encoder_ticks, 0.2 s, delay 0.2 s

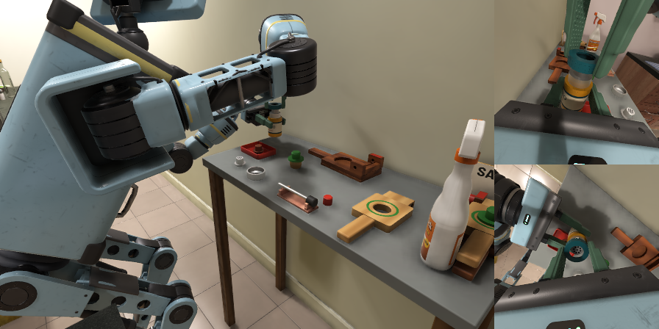R joints 135 5 -82 74 -83 101 -165, 546 20 151, 0 1 -100, 82 -57 0, 42. L joints 62 -3 -4 103 73 -88 131, 546 15 92, 14 -97 -19, -99 -14 -1, 43. Torso joints 274. Base. Camera 61 -754 366, 40 82 -42, 89 -46 -4
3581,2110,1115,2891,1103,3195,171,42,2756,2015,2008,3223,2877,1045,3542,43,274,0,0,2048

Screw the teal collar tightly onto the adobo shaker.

3561,2118,1103,2911,1090,3175,254,32,2756,2015,2008,3224,2877,1045,3542,34,274,0,0,2048
